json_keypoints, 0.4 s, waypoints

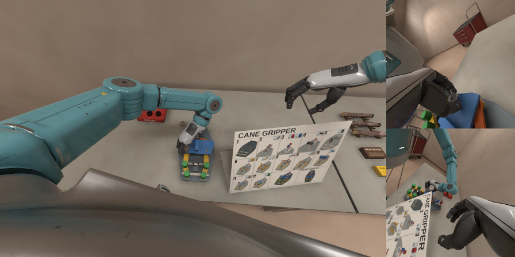R 464 -209 1112, 1 0 -100, 19 98 0, 44, tips 15 17 124, 24 76 125, 7 76 125. L 354 121 868, -13 6 -99, 92 -37 -15, 21, tips 18 -28 124, 24 -63 125, 6 -65 125. Base. Head 16 57. Camera 112 19 1425, 52 15 -84, 27 -96 0
{"right": {"points": [463.4, -209.7, 1232.0, 457.9, -240.6, 1111.9, 470.0, -178.1, 1112.2], "thumb": [15.0, 17.4, 124.4], "index": [23.7, 76.2, 125.2], "middle": [6.8, 75.9, 125.2]}, "left": {"points": [369.8, 114.4, 987.1, 372.6, 113.6, 865.4, 335.0, 129.0, 871.4], "thumb": [17.8, -28.1, 124.3], "index": [23.9, -63.1, 124.9], "middle": [6.3, -65.0, 125.4]}, "base": [0.0, 0.0, 0.000], "head": [0.278, 1.001]}

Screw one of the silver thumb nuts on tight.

{"right": {"points": [463.1, -209.9, 1232.1, 457.7, -240.8, 1112.0, 469.7, -178.4, 1112.2], "thumb": [15.3, 17.0, 124.3], "index": [23.7, 76.0, 125.2], "middle": [6.7, 76.6, 125.0]}, "left": {"points": [367.1, 110.5, 987.2, 363.1, 113.2, 866.7, 342.4, 126.3, 870.2], "thumb": [9.3, -51.1, 116.2], "index": [22.2, -53.2, 121.9], "middle": [6.1, -54.0, 120.5]}}
